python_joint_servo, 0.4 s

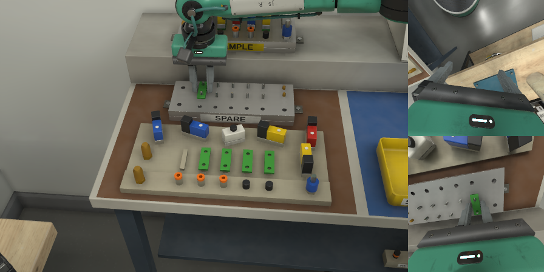R joints 82 33 -91 63 -94 82 -95, 744 -280 31, 0 0 -100, 81 58 0, 23. L joints 70 58 -51 117 -90 114 -125, 497 316 220, 0 0 -100, 0 100 0, 110. Torso joints 679. Base. Camera 226 255 636, 49 -50 -72, -75 -66 -5
right.servo_j([1.428, 0.574, -1.587, 1.103, -1.638, 1.425, -1.655])
right.gripper.move(0.023)
left.servo_j([1.220, 1.018, -0.890, 2.046, -1.565, 1.987, -2.175])
left.gripper.move(0.110)
torso.move(0.679)
base.move(0.000, 0.000, 0.000)

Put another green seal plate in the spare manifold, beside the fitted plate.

right.servo_j([1.460, 0.606, -1.582, 1.272, -1.638, 1.467, -1.520])
right.gripper.move(0.030)
